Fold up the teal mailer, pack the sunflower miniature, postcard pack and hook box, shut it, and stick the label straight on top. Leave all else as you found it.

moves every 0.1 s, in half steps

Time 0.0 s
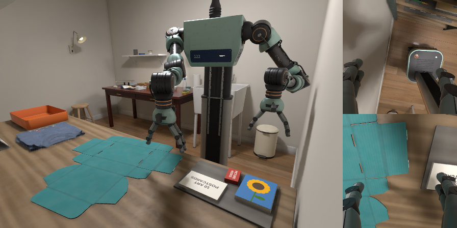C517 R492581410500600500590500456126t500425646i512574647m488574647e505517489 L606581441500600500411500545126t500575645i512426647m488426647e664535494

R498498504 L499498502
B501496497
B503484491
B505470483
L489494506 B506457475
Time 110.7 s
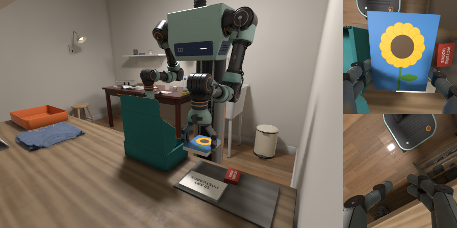C517 R466585527500600500539500408026t500478645i512521647m488521647e509531594 L525583410501600500580500440095t500558645i512446647m488446647e570543472

L503498499499500502500
hold
B500499500
B500492500
B499479500
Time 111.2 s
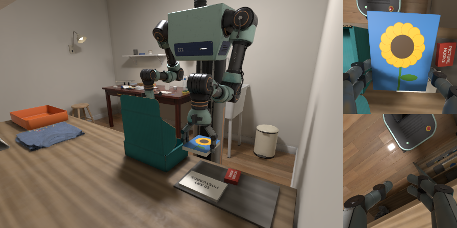C517 R465584528500600500539501408026t500478645i512521647m488521647e508531595 L524583411500600500580500440095t500558645i512446647m488446647e569543473

B499466499
B499453499
B499445499
B498441499
B498443499
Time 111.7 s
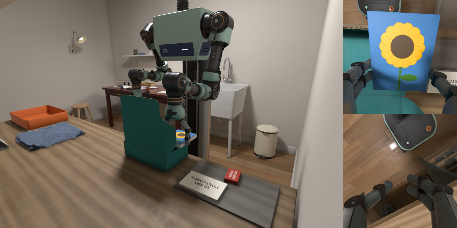C517 R442585547500600500539500408026t500478645i512521647m488521647e488531611 L500582430500600500580500440095t500558645i512446647m488446647e549543489

B499448499
B499456499
B499468499
B499481499
hold
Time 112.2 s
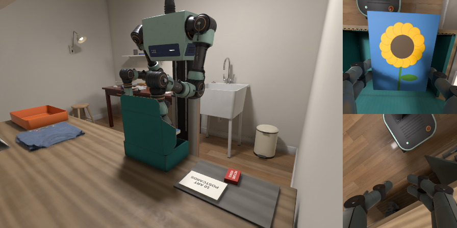C517 R428585559501600500538500408026t500478645i512521647m488521647e472531624 L485582441500600500580499439095t500558645i512446647m488446647e532543502

hold
hold
hold
hold
hold
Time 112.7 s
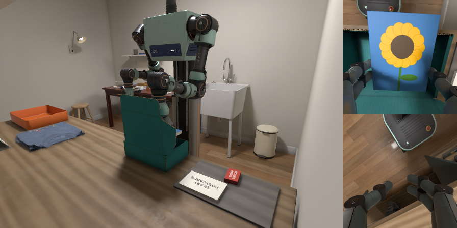C517 R429585558500600500538500408026t500478645i512521647m488521647e472531624 L486583440500600500580500440095t500558645i512446647m488446647e532543502

hold
hold
hold
L492514473
L481530448
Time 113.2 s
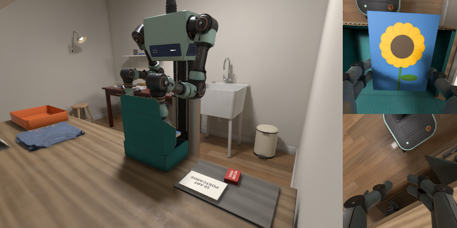C517 R429585558500600500538500408026t500478645i512521647m488521647e472531625 L485585436500600500580500439095t500558645i512446647m488446647e532543500

L482548451
L490562469
L496568485
L499560497
L499548502
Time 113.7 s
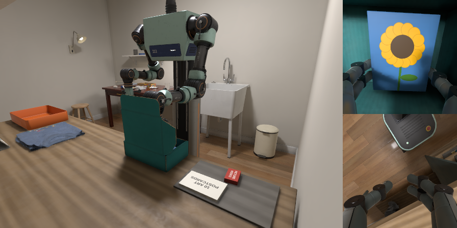C517 R429585558500600500538500408026t500478645i512521647m488521647e472531625 L482602430500600500580500440095t500558645i512446647m488446647e531541493

L501532503t500487501i500510501m500510501
L500514500t500496500i500503500m500503500
Lt500501500i500499500m500499500
Lt500502500i500498500m500498500
Lt500503500i500497500m500497500
Lt500504500i500496500m500496500
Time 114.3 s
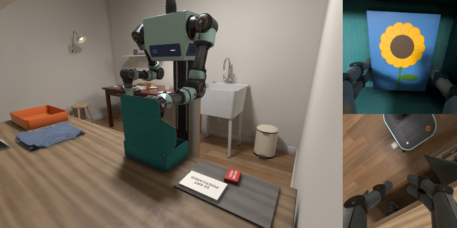C517 R429585558500600500538500408026t500478645i512521647m488521647e472531625 L482605430500600500580500440101t500561645i512443647m488443647e531541493

Lt500504500i500494500m500494500
Lt500502500
Li500497500m500497500
hold
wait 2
L512458516
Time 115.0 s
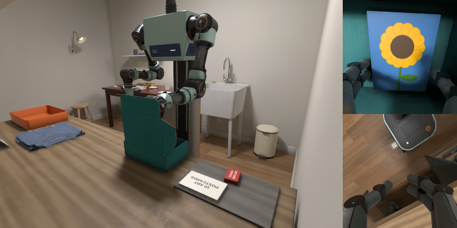C517 R429585558500600500538500408026t500478645i512521647m488521647e472531625 L483604430500600500580500440108t500564645i512438647m488438647e531541493

L524418530
L534404532500496500500
L543414521502490501500t500499500i500501500m500501500
L559446489503478499500
L576480457501464498500
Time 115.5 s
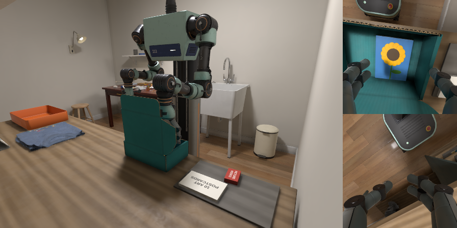C517 R429585558500600500538500408026t500478645i512521647m488521647e472531625 L495584433500600500587500450107t500563645i512439647m488439647e540543496

L586494440500454500500
L584498439502454501500
L583500441502454501500
L583498441500454500500
L585498441498454499500
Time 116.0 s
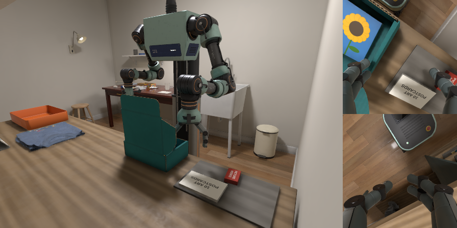C517 R429585558500600500538500408026t500478645i512521647m488521647e472531625 L518584416500600500600500492107t500563645i512439647m488439647e564536479

L581498440500456500500
L575500439500452500500
L563502436500448500500
L536508437500446500500
L508512438498444499500
